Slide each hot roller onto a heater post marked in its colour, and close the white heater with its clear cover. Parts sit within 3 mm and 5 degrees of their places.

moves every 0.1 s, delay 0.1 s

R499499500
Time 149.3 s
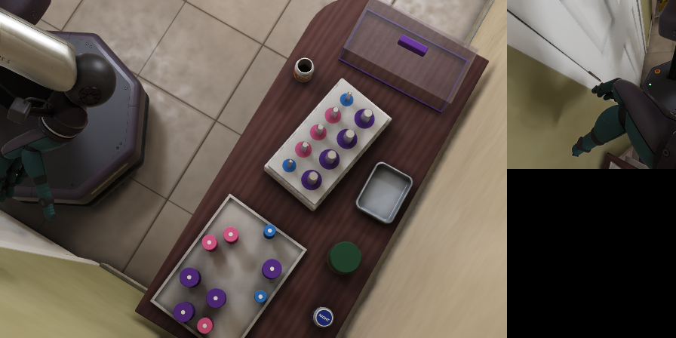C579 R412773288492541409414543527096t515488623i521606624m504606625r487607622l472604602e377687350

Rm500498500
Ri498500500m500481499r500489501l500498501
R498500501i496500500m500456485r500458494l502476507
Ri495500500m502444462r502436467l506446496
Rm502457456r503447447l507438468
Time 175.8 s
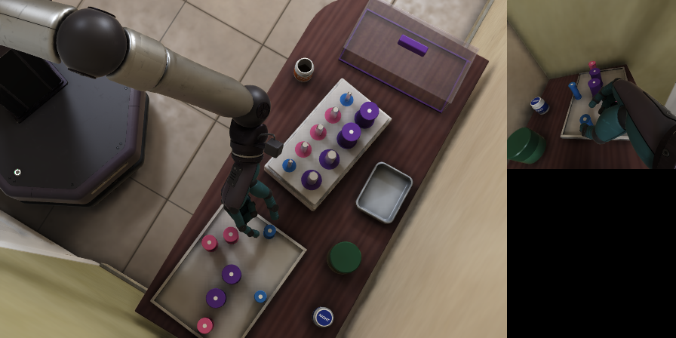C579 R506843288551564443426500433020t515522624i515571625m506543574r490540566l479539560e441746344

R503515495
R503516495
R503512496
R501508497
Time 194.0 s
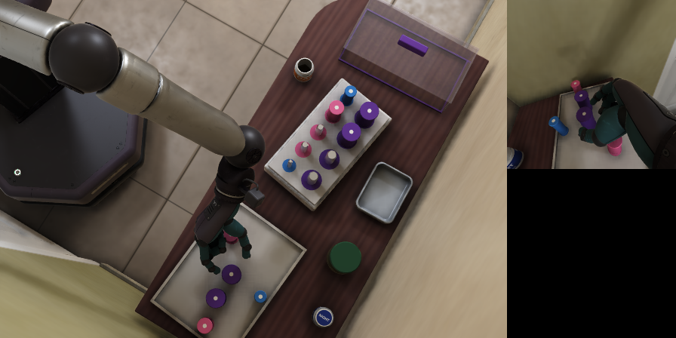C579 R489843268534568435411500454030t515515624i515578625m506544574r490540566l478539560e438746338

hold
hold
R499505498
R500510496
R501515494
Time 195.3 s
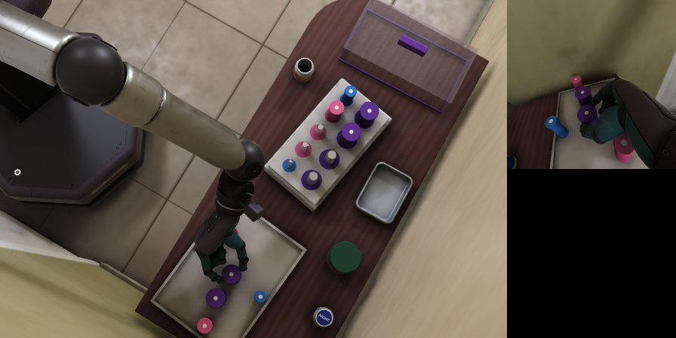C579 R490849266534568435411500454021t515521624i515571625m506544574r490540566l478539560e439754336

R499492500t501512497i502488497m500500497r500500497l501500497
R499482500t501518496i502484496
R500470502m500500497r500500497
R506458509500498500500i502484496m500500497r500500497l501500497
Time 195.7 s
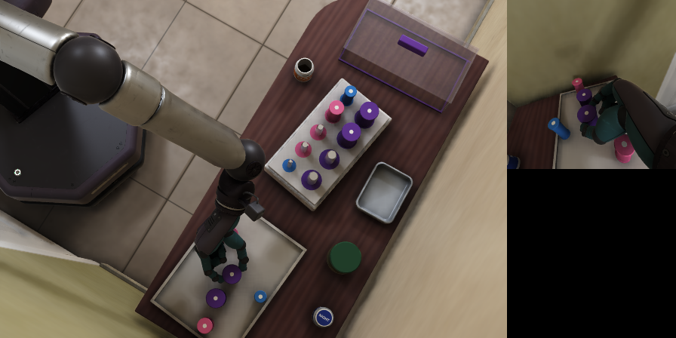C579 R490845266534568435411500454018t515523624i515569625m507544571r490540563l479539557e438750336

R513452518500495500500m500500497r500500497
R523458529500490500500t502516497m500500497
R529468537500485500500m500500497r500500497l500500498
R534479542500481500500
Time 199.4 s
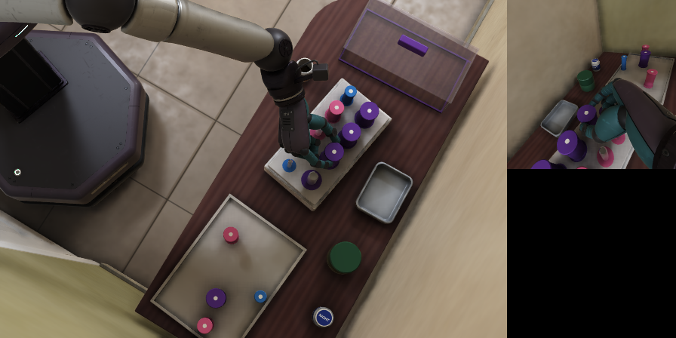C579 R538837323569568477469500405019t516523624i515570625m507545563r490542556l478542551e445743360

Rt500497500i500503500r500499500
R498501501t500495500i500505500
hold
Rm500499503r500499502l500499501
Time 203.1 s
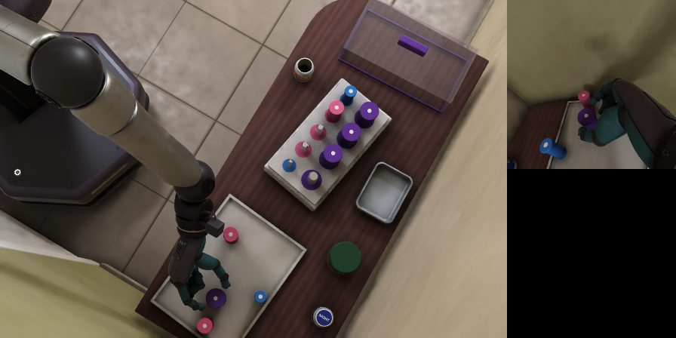C579 R482848254552564443426500433025t515519624i515574625m507544574r490540566l478539559e434745331

Rt500504500i500496500
Rt500504500i500496500
Ri500496500
Rt499500500i500499500
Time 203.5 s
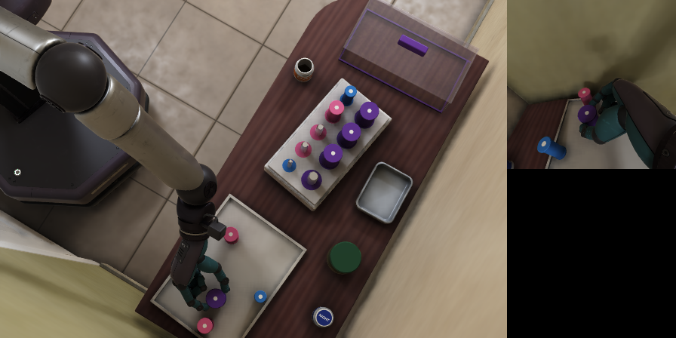C579 R482849254552564443426500433020t516522624i515571625m507544574r490540566l478539559e435746331

R499497500t500506499i501494499m500500499
R499493500t500513497i501488497m500500497r500500497l501500498
R499482501t501517496i502484496
R500470502m500500497l501501497
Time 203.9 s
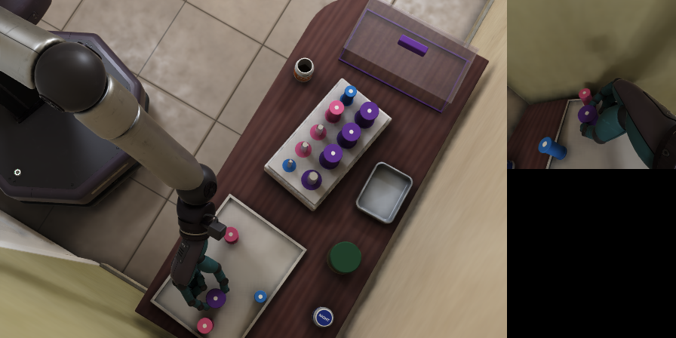C579 R482847254552564443426500433018t515523624i515570625m507544572r490540564l479539558e434744331

R506458509500498500500t502516496i502483496m500500497r500500497
R513453518500495500500m500500497l500500498
R522457529500489500500m500500497r500500497l500500498
R528467537500485500500m500500497r499500497l500500498
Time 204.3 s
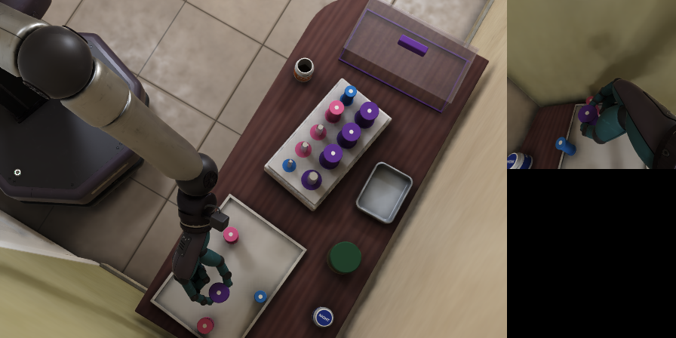C579 R487833259555564446430500429018t515524624i515570625m507544568r491540561l479540555e431732335

R533479542500481500500
R535486544500479500500m500500497r500501497l500501498
R536489544500479500500e503489521
R535490544500479500500m500500497r500501498l500501498
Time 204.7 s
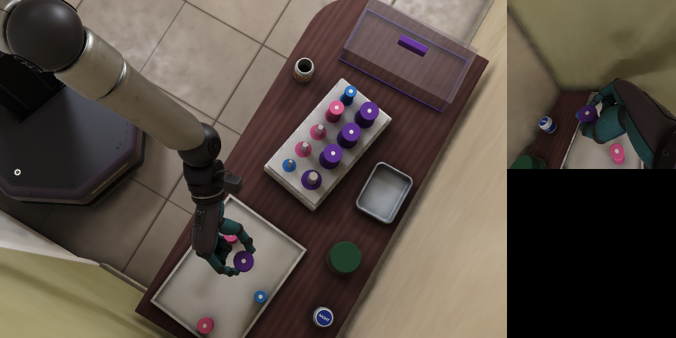C579 R501826276567564463451500413018t515524624i515570625m507544565r490541557l479541552e430725342

R536490545500479500500
R536491545500478500500
R536491545500478500500m500501499r500501499
R536491545500478499500
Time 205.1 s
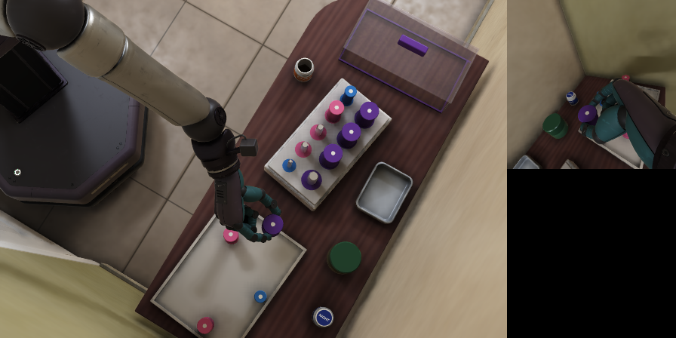C579 R514824293574565481475500403018t515524624i515570625m507544563r490542556l478542551e431723347

R536493545500480499500
R536497544500483500500
R532501539500488500500
R525504531
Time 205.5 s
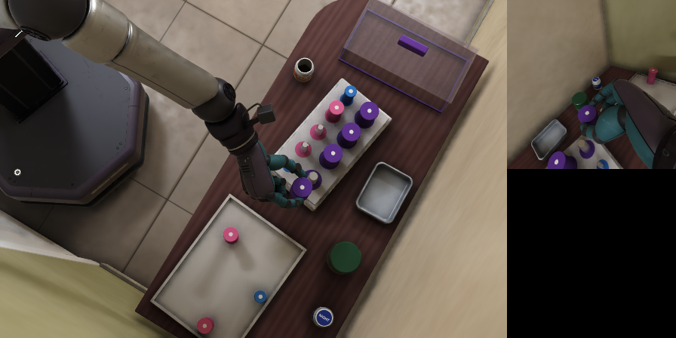C579 R526823308576565495494500400018t515524624i515570625m507545563r490542556l478542551e432723351

R514503519
hold
hold
hold
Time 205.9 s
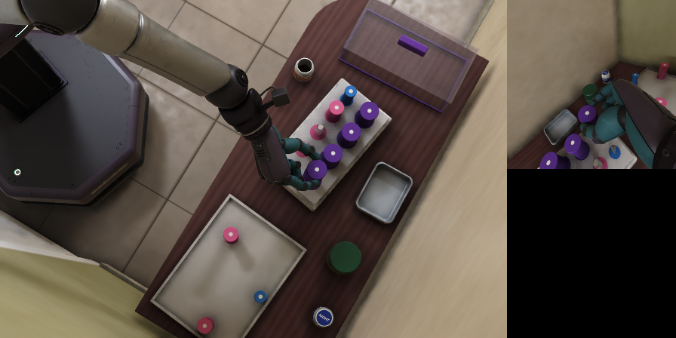C579 R529824312576564496495500400018t515524624i515570625m507545563r490542556l478542551e434725353

R499502499
R499506499
R499510499
R499511500
R498517500
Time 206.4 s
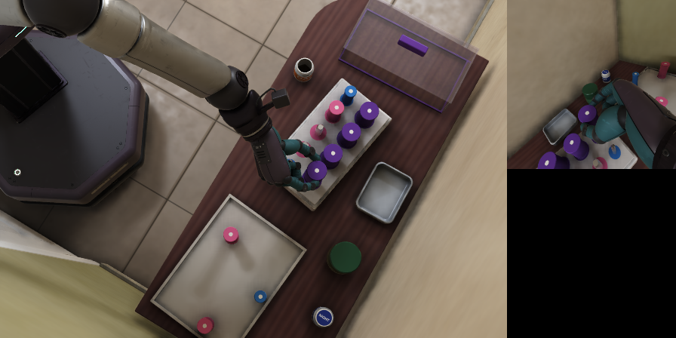C579 R529826311576564496495500400018t515524624i515570625m507545563r490542556l478542551e435727352

R498522501
R498525500
R499524500t502512497i502487497r500501500
R499518500t501504499i501496499
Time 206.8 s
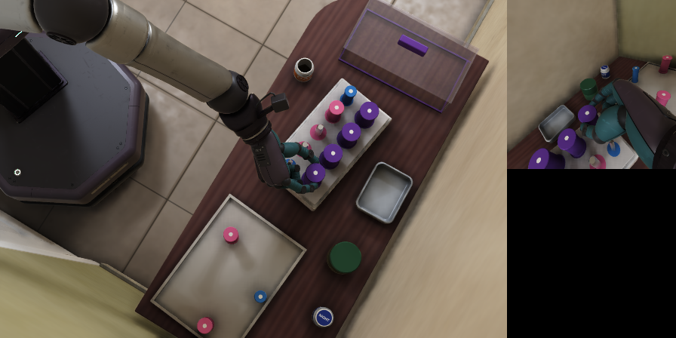C579 R529835311576564496495500400019t515523624i515570625m507545563r490542556l478542551e438733351

R498512500t500499500i500501500r500499500
Rt500497500i500503500r500499500
R498501500t500496500i500505500
Ri500504500
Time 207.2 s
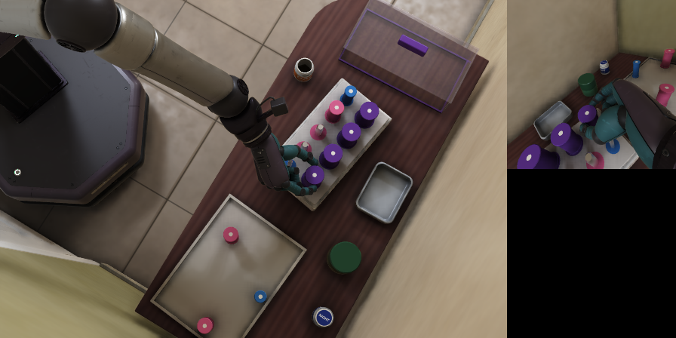C579 R529838311576564496495500400023t515520624i515573625m507545563r490542556l478542551e439736351

Ri500503500m500500502r500500501l500499501
Rt500498500m500499506r500498503l500499504
Ri500501500m500498507r500499506l500499503
R499496500m500499507r500499504l501499506
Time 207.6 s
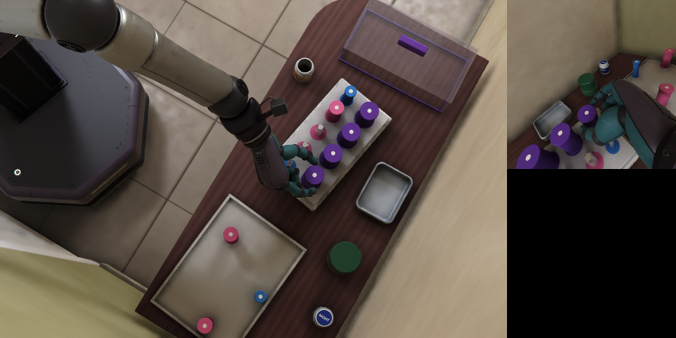C579 R529839311576564496495500400026t515518624i515576625m507544566r491540558l478540554e439736351

R499491500m499500506r500500503
R499483500r500500502
R497478499l500500502
R489480489m500500501r500500502
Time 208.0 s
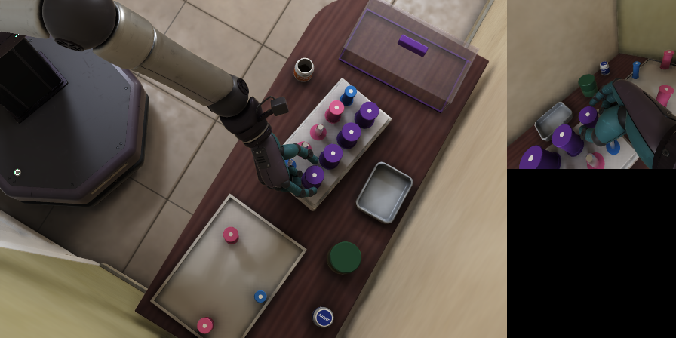C579 R529834311576564496495500400027t515518624i515576625m506544573r491540563l479540558e438732351

R480486477500502500500i500499500r499500503
R469496464500508500500t500505500i500495500
R464502457500513500500t500500501i500499500m500500501
R461507455500518500500t500507499i501494499m500500499r500501500
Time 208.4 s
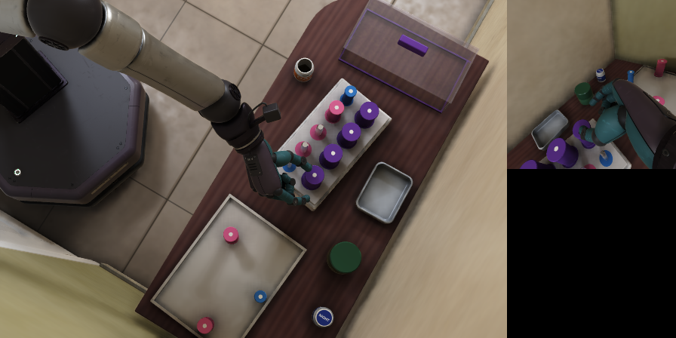C579 R523831303576564492490500401024t515519624i515574625m506543574r490540565l479540559e435729347

R461508455500521500500t500499500i500501500m500500501r500500501l500499500
R462508456500522500500
R463508457500522500500e502510492
R464508457500522500500
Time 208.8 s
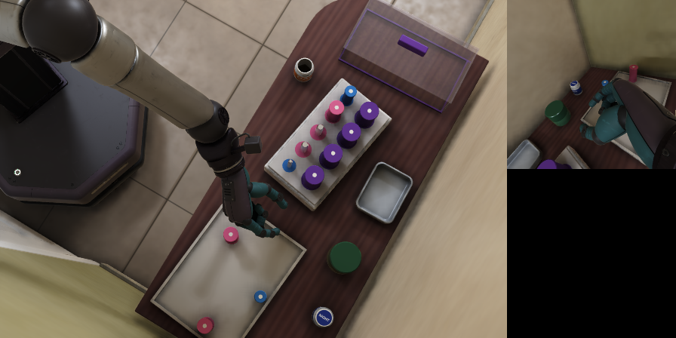C579 R508835284571565472463500407024t515520624i515574625m506543574r490540566l478539559e434731343

R463508457500523500500
R463508456500523500500
R463508456500523500500
R464508456500523500500
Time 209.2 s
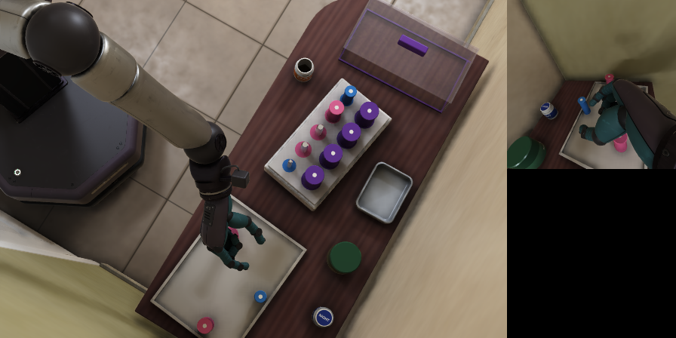C579 R496838268561564454439500421024t515519624i515575625m506543575r490540566l478539559e434735338

R464508457500522500500
R463508455500520500500
R462508455500517500500
R466507459500512500500
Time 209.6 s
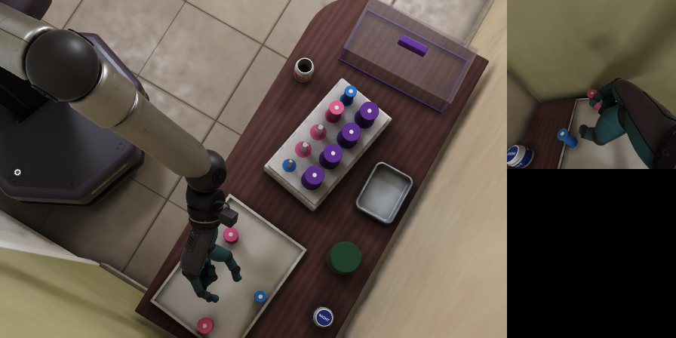C579 R484841254549565441423500436024t515519624i515575625m506543575r490540566l478539559e432741330

R473505468499507500500
R483503481
hold
hold
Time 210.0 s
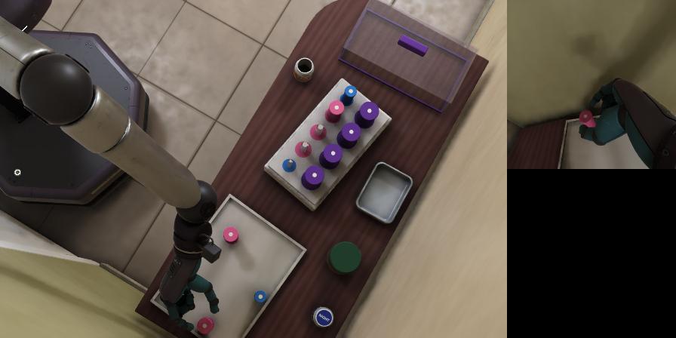C579 R476843243544564437418500443024t515519624i515575625m506543575r490540566l478539559e430744326

hold
hold
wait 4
R500505498
R502511496
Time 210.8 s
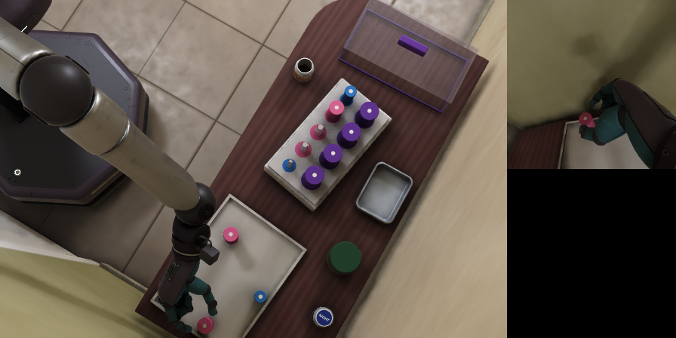C579 R476843243544564437418500443024t515519624i515575625m506543575r490540566l478539559e430744326

R503516495
R503516494t500504500i500495500
R501512496
R500507497500501499500t500504500
